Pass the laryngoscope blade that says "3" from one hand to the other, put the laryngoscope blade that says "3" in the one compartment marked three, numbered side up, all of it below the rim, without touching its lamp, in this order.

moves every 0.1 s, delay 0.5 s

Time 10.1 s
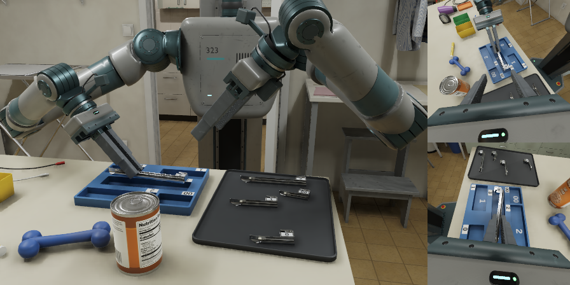C519 R460584444563575482472500404012e365569512 L501551421442575531547500588070e599550436

R502498501 L502499501
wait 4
R500502500
R499507500500499500500
R499512500
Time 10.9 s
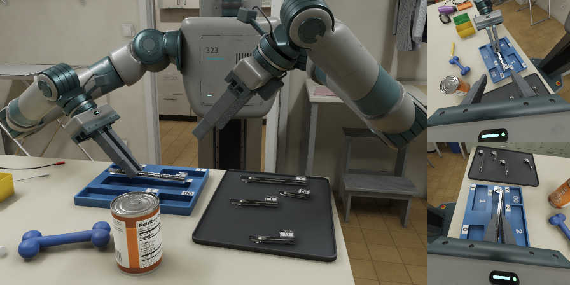C519 R461584444563575482472500404012e365569512 L502551421442576531547500588070e600550436

R499516501
R500514501
R501511501
R501506501
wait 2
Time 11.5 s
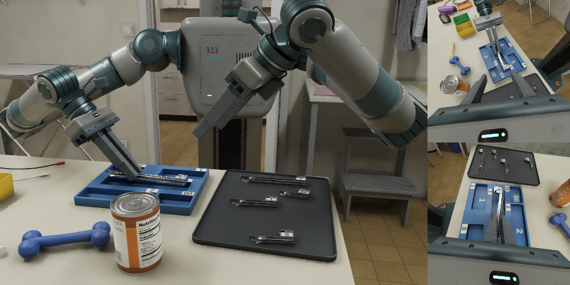C519 R460586444563575482473500404012e365570512 L502551421442576531547500588070e600550436

hold
hold
R501498501500500500510
R501498501500500500504
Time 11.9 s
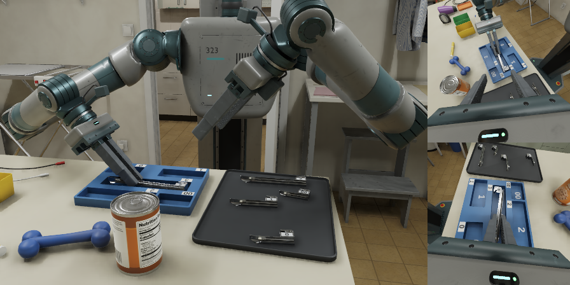C519 R460590444563575482473500404012e365572514 L502551421442576531547500588070e600550436

hold
hold
hold
hold
R501496501
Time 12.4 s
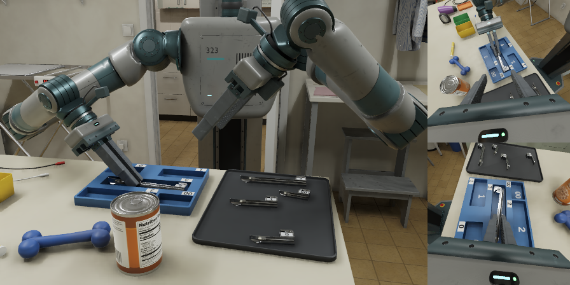C519 R460591444563575482473500404012e365572514 L502551421442576531547500588070e600550436

R501488501
R499474501
R496457502
R490445504500500500540
R483440506500500500540
R480445507500500500540
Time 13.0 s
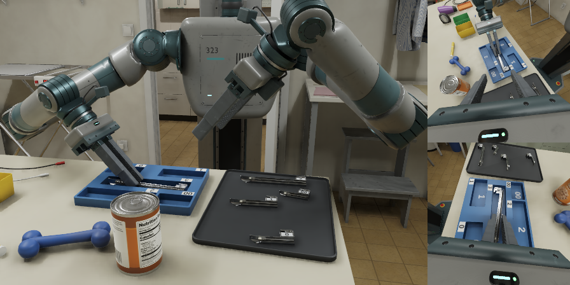C519 R460590444563575482473500404016e365572514 L502551421442576531547500588070e600550436

R482457507
R488471506
R493484503
hold
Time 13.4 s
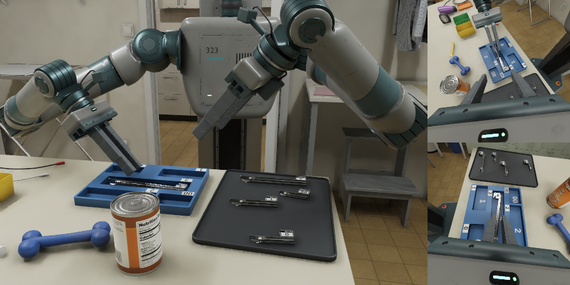C519 R459580444563575482473500404020e364567511 L502551421442576531547500588070e600550436

R500497501
hold
hold
hold
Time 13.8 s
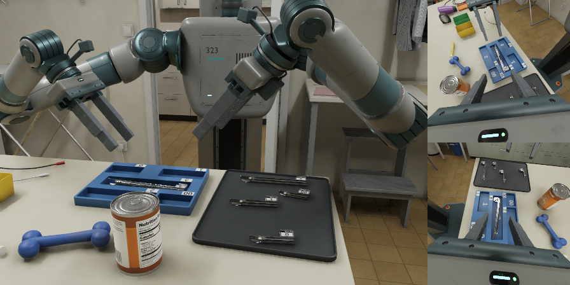C519 R453565446563575482472500404060e360557511 L502551421442576531547500588070e600550436

hold
hold
hold
hold
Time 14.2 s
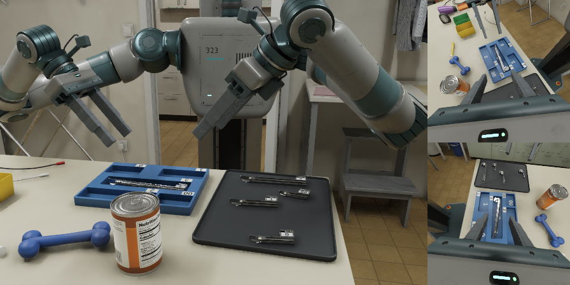C519 R452564446563575482473500404060e360556511 L502551421442576531547500588070e600550436

hold
hold
hold
hold
